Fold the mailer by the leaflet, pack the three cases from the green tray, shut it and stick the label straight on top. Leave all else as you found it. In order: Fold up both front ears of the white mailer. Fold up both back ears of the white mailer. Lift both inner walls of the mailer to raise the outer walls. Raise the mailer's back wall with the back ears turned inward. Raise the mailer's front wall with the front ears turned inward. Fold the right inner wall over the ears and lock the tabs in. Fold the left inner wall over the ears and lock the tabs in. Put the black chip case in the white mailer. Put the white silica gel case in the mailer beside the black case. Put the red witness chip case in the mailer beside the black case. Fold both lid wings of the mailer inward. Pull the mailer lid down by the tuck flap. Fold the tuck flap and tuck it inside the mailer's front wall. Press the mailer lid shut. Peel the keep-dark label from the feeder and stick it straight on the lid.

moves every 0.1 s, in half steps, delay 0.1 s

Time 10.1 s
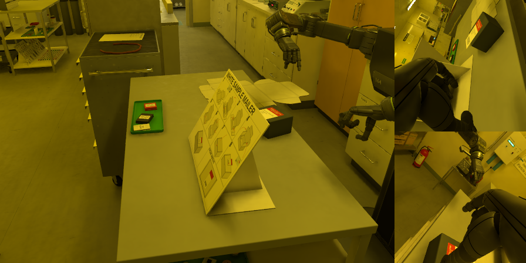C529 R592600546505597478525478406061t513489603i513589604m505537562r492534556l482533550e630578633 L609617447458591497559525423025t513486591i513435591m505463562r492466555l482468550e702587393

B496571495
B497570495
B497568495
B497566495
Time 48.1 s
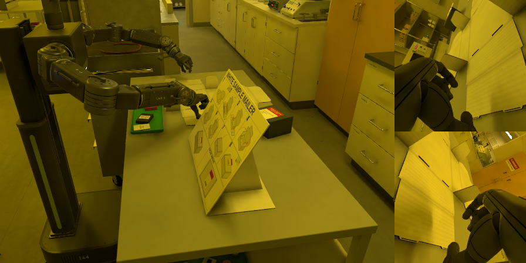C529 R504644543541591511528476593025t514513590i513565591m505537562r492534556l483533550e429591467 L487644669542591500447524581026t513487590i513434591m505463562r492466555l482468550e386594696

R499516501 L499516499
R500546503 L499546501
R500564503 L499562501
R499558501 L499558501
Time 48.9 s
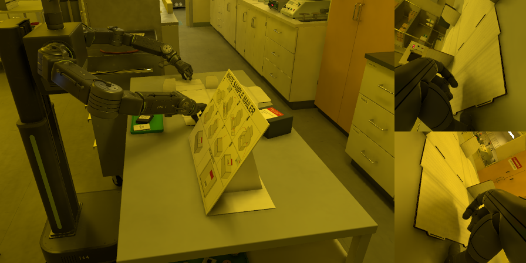C529 R504654545541591511528476593025t512514590i513565591m505537562r492534556l483533550e431595469 L487655668542591500447524581025t511487590i513434591m505463562r492466555l482468550e387599694

R497504514 L502504487
L502504490t503500500
Lt504499500
Rt504501500
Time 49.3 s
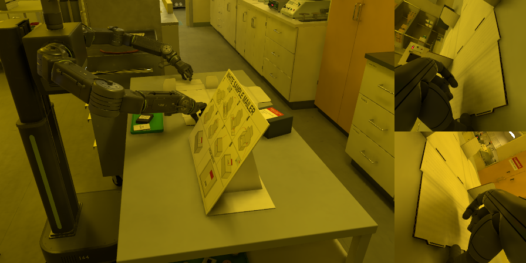C529 R504655547541591511528476593026t510512591i513565591m505537562r492534556l483533550e432595470 L487654666542591500448524582027t511488591i513434591m505463562r492466555l482468550e388599694

R500502506t505502500 L502502493t505498500
R500496506t506502500 L502498493
R498492507 L500492492t506497500
R498486507t506503500 L500486492e501488501
R496480507t506504499 L497482491
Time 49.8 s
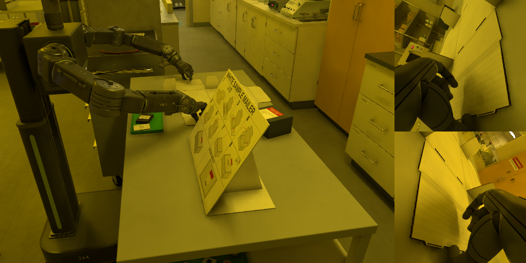C529 R504654547541591511528477593028t512511591i513565591m505537562r492534556l483533550e432595470 L487654666542591500448524582028t512490592i513434591m505463562r492466555l482468550e388599694

R496474507 L497476491t505494498
R496472507t505506497 L497474491t505493497
R495474510t505507497 L497472489t505492497
R495478510 L499478487
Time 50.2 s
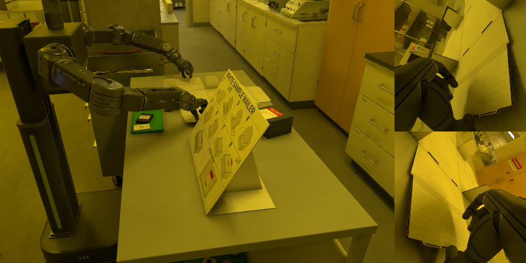C529 R504650547541591511527476593028t513510592i513565591m505537562r492534556l483533550e432593470 L487650666542591500448524582028t513490592i513434591m505463562r492466555l482468550e388596695

Rt505507497 Lt505493496
R497494508 Lt505493496
Rt506506496 Lt505493496
Rt506506496
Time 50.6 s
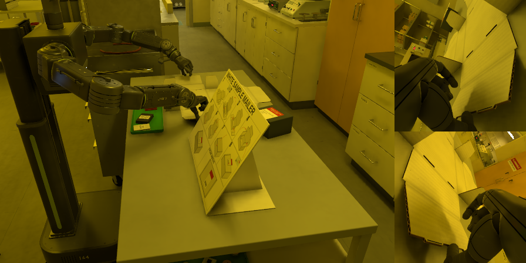C529 R504648547541591511527477593026t513512591i513565591m505537562r492534556l483533550e432592469 L487648666542591500448524582025t513487590i513434591m505463562r492466555l482468550e387595695

Rt506506496
hold
R495492518t506505497 L502492482
R493476531 L504476472t506496498
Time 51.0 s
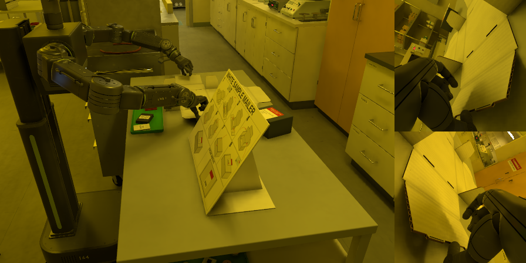C529 R504648547541591511527477593024t513514590i513565591m505537562r492534556l483533550e432592469 L487648666542591500448524582024t513486590i513434591m505463562r492466555l482468550e387595695

R490464545t506504498 L505464459t505496498
R489462555 L506462448
R491470563501502501500 L509472439t505497499
R492480568501504501500t507501499e526492530 L509480434499498501500t505499499
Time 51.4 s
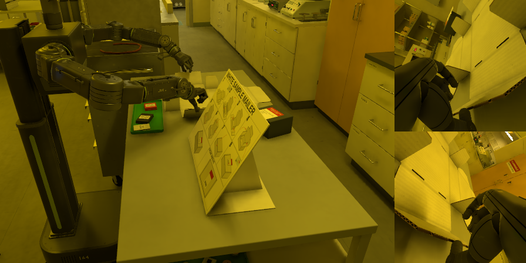C529 R503640553541591511527476593021t511518588i513565591m505537562r492534556l483533550e433590471 L488640660542591500448524582021t513483588i513434591m505463562r492466555l482468550e388592695

R492492571503506503500t507498500 L511492430499496501500t505501501e529478490
R491504572501508504500t505496502 L511504427497492503500t504503501
R491518569501510504500t505495502 L511518430498490504500t503505502
R492530565500512506500t503494503 L509530434498490507500t503506502
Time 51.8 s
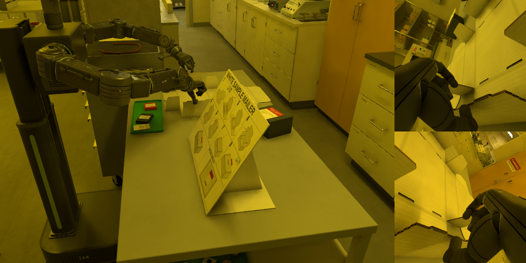C529 R501638566539591510531477592019t516519588i513565591m505537562r492534556l483533550e438589477 L490638648541591501445524580019t516480588i513434591m505463562r492466555l482468550e393588694

R493540556500512506500t502494502 L509540442497488506500t502507502
R494546547500512506500t500496501 L504546452498488504500
R493540531500510503500t500497501 L501540466500490503500t501503501
R495524515t500498500
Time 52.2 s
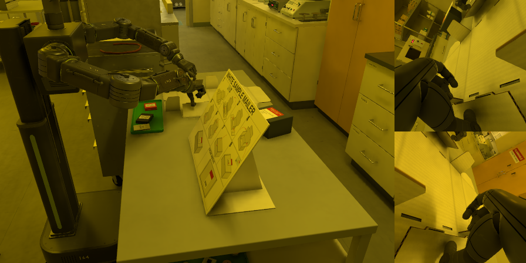C529 R501646575536593507538479590026t517512590i513565591m505537562r492534556l483533550e442595485 L492646639537593503439522576026t517487590i513434591m505463562r492466555l482468550e399587690

R497492494501500499500 L496492504500500500500t500501501
R499458470502494496500t499500500 L492458527500506497500
R501432452500488494500t500501500 L489432546500512494500
R500422442502484496500 L486422555500516494500
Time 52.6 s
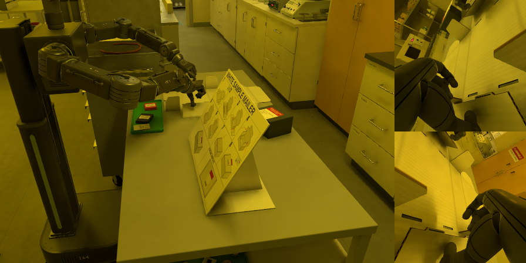C529 R501644573537593507537478590027t516511591i513565591m505537562r492534556l483533550e442596485 L491644641537593503439522577027t517489591i513434591m505463562r492466555l482468550e399587690

R496434443501478501500t500501500 L481434553500522500500t500499499
R492452447501470507500t500501500 L479452547497530508500t499499499
R489468453501464513500t498501500 L476468539495536513500t497498499
R487474457501462516500t497501500 L478476535494538514500t497499500
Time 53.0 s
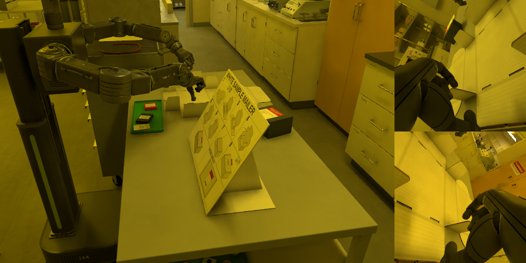C529 R500633564534593512524478595026t516512591i513565591m505537562r492534556l483533550e438587477 L488633650536593497451522584027t517488590i513434591m505463562r492466555l482468550e393586694

R487478460502462517500 L476480533492540515500
R486478461502460517500 L475480532492540515500
R487482468504468513500 L479484525494530511500t499500500
L488490514498518507500e519496491
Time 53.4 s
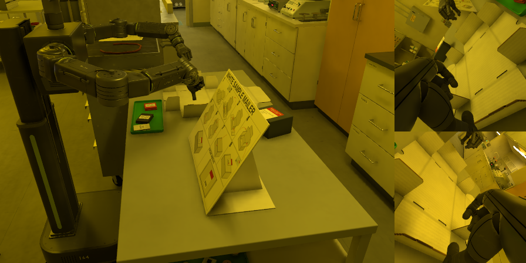C529 R498630557522596519504479598025t514513591i513565591m505537562r492534556l483533550e436588474 L484629655526595485470522593026t514487590i513434591m505463562r492466555l482468550e394588693

R495496494501492504500e504498504 Le513492493
hold
R497498500
hold
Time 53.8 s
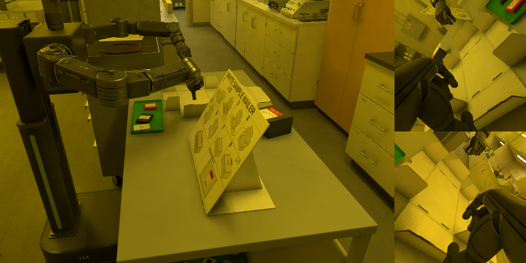C529 R497629556518596521499478598025t513513591i513565591m505537562r492534556l483533550e436588474 L483629656523596484475522594026t513487590i513434591m505463562r492466555l482468550e396587692

hold
Rt500500501i500501502m500500501
Rt500496507i500507509m500501511
Rt501488512i502516513m499514531
Rt500480512i505520510m499534540
Rt501482506i505512504m500545530
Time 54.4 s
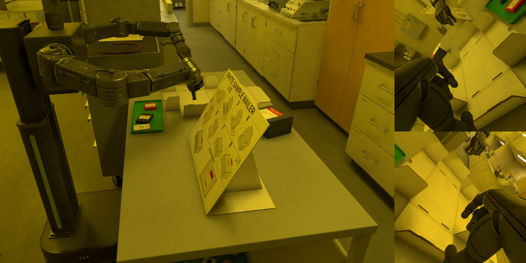C529 R497629556518596521499478598034t514509597i513574601m505538575r492534556l483533550e436588474 L483629656523596484474522594026t513487590i513434591m505463562r492466555l482468550e396587692

Rt499489501i505504501m501537513
Rt499495499i503503500m501524502
R499498499
hold
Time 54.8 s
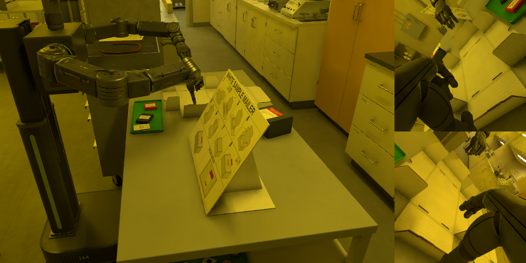C529 R497629556518596521499478598081t513491604i519588605m505584606r492534556l483533550e436588474 L483629656523596484474522594026t513487590i513434591m505463562r492466555l482468550e396587692

Lt500500501i500499502m500500501
Lt501503506i500494508m500499509
Lt501511512i502486513m499489529
Lt500519512i505481511m499463540
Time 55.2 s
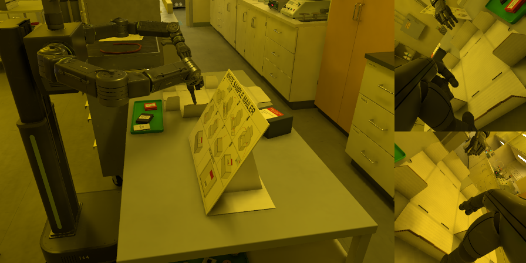C529 R497629556518596521499478598081t513490603i520588605m505589606r492534556l483533550e436588474 L483629656523596484474522594029t514489594i513430597m505463568r492466555l482468550e396587692

Lt501519507i505484505m500451532
Lt499513501i505493500m501459514
Lt499506499i503498499m501477501
hold
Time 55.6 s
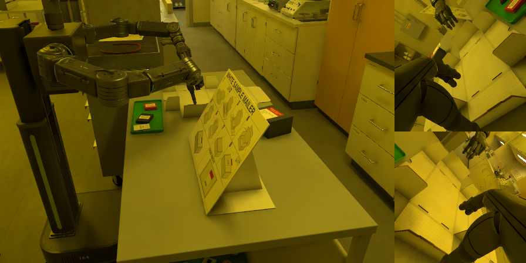C529 R497629556518596521499478598081t513490603i520588605m505589606r492534556l483533550e436588474 L483629656523596484474522594081t514509604i519412604m505416606r492466555l482468550e396587692

hold
Li500499500
hold
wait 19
R499518499t500505501i500494500m500495499 L496518498t500490501i500509501m500507500l501499500
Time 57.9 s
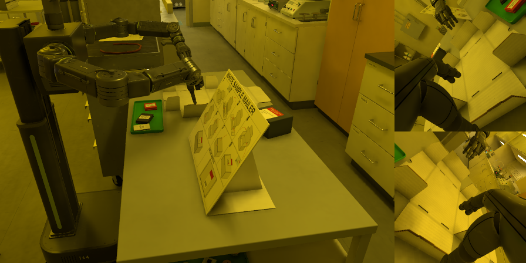C529 R497629556518596521499478598081t513490603i520588605m505589606r492534556l483533550e436588474 L483629656523596484474522594081t513511603i520411604m505410605r492466555l482468550e396587692

R499540499t500511501i500489500m500489499 L496538498t500484501i500515501m500512500
R497554497t500513501i500488500m500489500 L496554498t500485501i500514501m500513501
R500556497t500512500i500489500m500487500 L499558499t500488500i500512500m500513500
R499556496t499511500i500487500m500488500 L499558499t499487500i500512500m500512500
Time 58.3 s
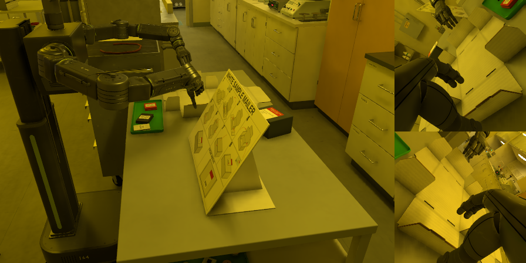C529 R497636556518596521499478598063t513501605i520576605m505579605r492534556l483533550e436591475 L483636656523596484474522594059t513496605i520425605m505423605r492466555l482467550e396589692

R499554499t499512500i500488500m500488500 L497554500t500486500i500511500m500512500
R499536499t500513500i500488500m500488500 L497536500500498500500t500487500i500512500m501512500
R497518500t500511500i500489500m500488500 Lt500490500i500511500m501512500
Rt500510500i500495500m500489500 Lt500497500i500506500m500507500
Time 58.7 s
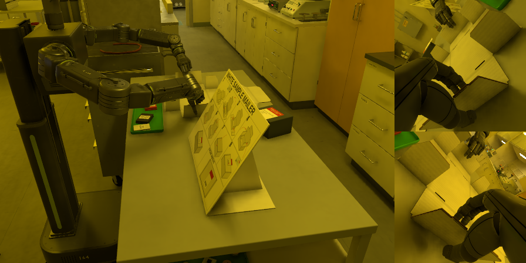C529 R497644555518596521499478598034t512515605i520561605m505563605r492534556l483533550e436595476 L483644656523596484474522594029t513481605i520440606m505438605r492466555l482467550e397594691

Rt500503500i500495500m500495500 Lt500497500i500504500m500505500
Rt500504500m500496500 Lt500496499i500503499m500502499
Rt501504499i500497499m500498499 Lt501485495i499509497m500507497r500500498l500500498
Rt502516496i499492498m500492498r500500498l500500499 Lt500498499i500502499m500502499r501500500l500500499
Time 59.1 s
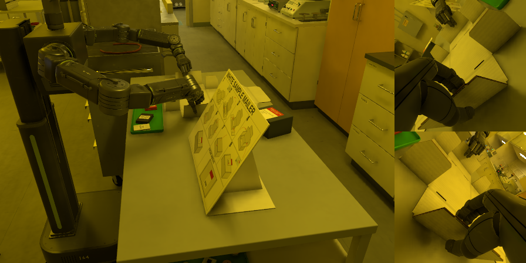C529 R497645555518596521499478598021t512522605i520555605m505555605r492534556l483533550e436596476 L483644656523596484474522594018t513475604i520446605m506444605r492466555l482467550e396594691

Rt500504500i500497500m500497500r500500499l499500500 Lt501491497i499505499m499505499r500500499l500500499
Rt499502501i500498501m500497501r500500501l500500501 Lt499503503i501500502m500501502r500500501l500500501
Rt499493501i501498501m500497501r500500501l500500501 Lm500502501
Ri500496500 Lt499508502i501502501m500502501
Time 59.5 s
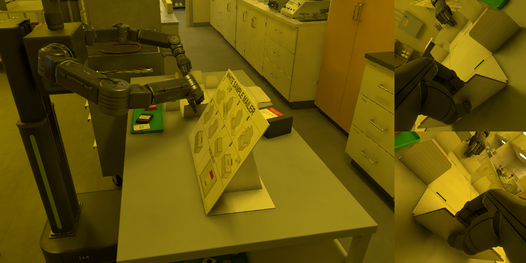C529 R497644555518596521499478598010t513528604i520551605m505551605r492534555l482533550e436596476 L483644656523596484474522594007t513470603i520451605m505449605r492466555l482467550e396594691

Rt500496500i500495500m500495500 Li500505500m500504500
Ri500495500m500495500 Li500506500m500504501
Ri500495500m500495500 Li500506500m500504500
Rt500504499i499498499m500499499 Lm500505500
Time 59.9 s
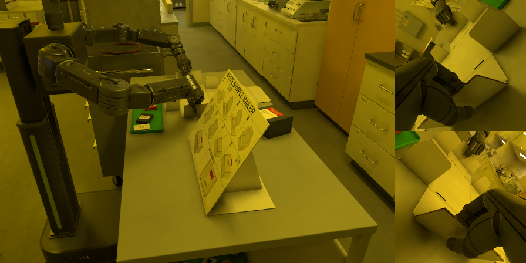C529 R497644555518596521499478598009t512524604i520545606m505545605r492534556l482533550e436596476 L483644656523596484474522594010t512476604i520455606m505452605r492466555l482467550e396594691

Rt502519494i498492496m500493495r500500498l500500498 Lt501496499i499503499m500503499
Rt500505500i500498500m500498500r500500499l501500500 Lt502480494i497509496m499508496r500500499l500500499
Rt500500501m500501501 Lt500497500i499500500m500502500r499500500l500501500
Rt502515495i498494497m499493496r500500499l500500499 Lt500498500i500501500m500501500
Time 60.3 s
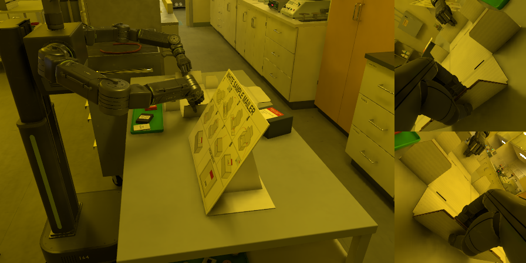C529 R497644555518596521499478598001t513529604i520542605m505543605r492534555l482533550e436596476 L483644656523596484474522594000t513471603i520459605m505458604r492466555l482467550e396594691

Rt504531483i496486491m499486490r500500498l500500498 Lt502483493i497510495m500508495r500500499l500500499
Rt506537476i495483488m498482487 Lt505467482i495518490m499515490r501500497l501500498
Rt506535477m499483488r500500498l501500498 Lt506463477i494520488m498517488
Rt506535477i495482490m498481487r500500498l501500498 Ll501499498
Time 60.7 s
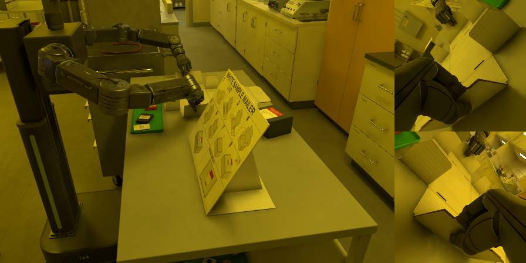C529 R497644555518596521499478598000t512532603i519541604m505542604r492534553l482533548e436596476 L483644656523596484474522594000t512470603i519460604m505459603r492466553l482467548e396594691

Rr500500498 Lt507463477i493520488m498518489r500500498l501500498
Rr500500498l500500498 Lt507464477r500500498
R499498499500500500500r500500498l500500498 Lm498518488r500500498l500500498
L497498500500500500500
Rr500501498l500501498 Lt507463476r499500498l500500498
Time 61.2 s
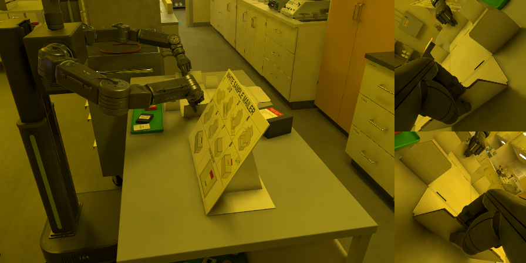C529 R497644555518596522499478598000t513532603i520541604m505542604r492533550l482533545e436596476 L483644656523596484474522594000t512470603i520461604m505459604r492466551l483467546e396594691

R497496500501500499500 L497496500499500499500
R497486503510498499500 L497486494492502497500
R495474510518496499500e499504499 L499474487483504494500r500499499l500499499
R495466515530496499500m498481487r499501499l500501499 L499464482473506492500e503508497
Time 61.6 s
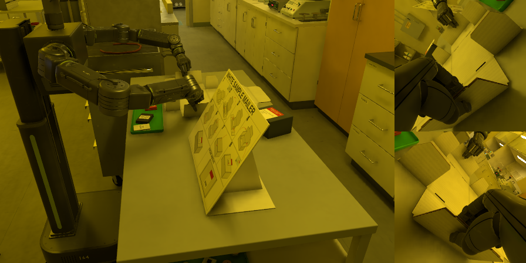C529 R497643556518595525498475597000t512532603i520540604m505542604r492534548l482534544e436596475 L483643656524595481475525593000t512470603i520461604m505459604r492467549l482467544e396594691

R495462521534494498500 L501462477468506489500
R495462524535494500500m498479486 L501462475466506491500
R494462525531494498500t507533479m498478484r500501499 L502462470469504491500t507465478m498519486r500499499l500499499e503528492
R491460531521496499500 L501460466e502524493
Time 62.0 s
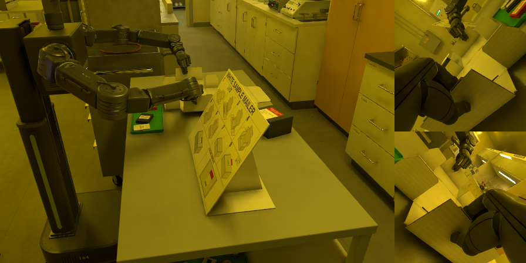C529 R497636560518588545495455589000t511532602i520540604m505542605r491535547l482535543e434600475 L483635651529588462480545587000t511469603i520461604m505459604r492466548l482466543e396597691

R491460534t508535478i495484491 L501460463489502497500t508463477e504516493
R490462542 L503464456
R490466548 L504466452
R490470551496500501500 L504470446504502502500
